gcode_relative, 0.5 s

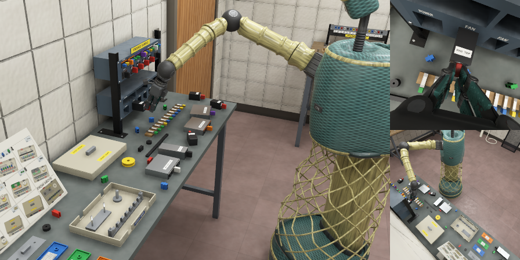R 906 -429 996, 30 -23 -93, -62 -78 0, 11. Base. Camera 1306 1424 1851, -29 -84 -46, -95 31 4

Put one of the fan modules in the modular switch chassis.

G91 G1 X3.4 Y-2.4 Z-0.1 A0.0 B0.0 C0.0 S0.3
